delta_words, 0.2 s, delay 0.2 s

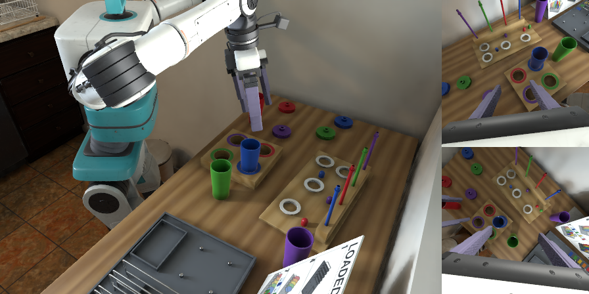R 82 431 696, 18 98 2, 4 1 -100, 128. L 121 563 935, 26 86 -44, -86 0 -51, 80. Base. Camera 1578, 0 62 79, 100 -1 0

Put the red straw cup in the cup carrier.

R near 1 tipaway 0 L right 0 tipaway 0 B500500575
